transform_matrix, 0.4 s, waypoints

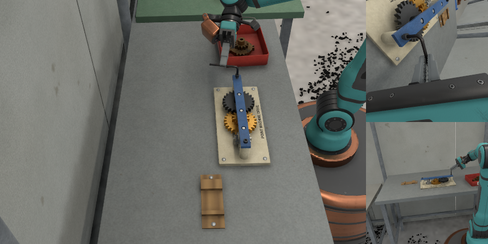R 505 153 128, 9 84 -54, 4 53 84, 5. Camera 469 1198 971, 11 -67 -73, -99 -13 -4
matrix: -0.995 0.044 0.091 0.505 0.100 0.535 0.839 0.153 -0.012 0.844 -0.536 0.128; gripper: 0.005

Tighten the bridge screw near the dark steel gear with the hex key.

matrix: -0.983 0.082 0.162 0.502 0.181 0.531 0.828 0.149 -0.018 0.843 -0.537 0.127; gripper: 0.000
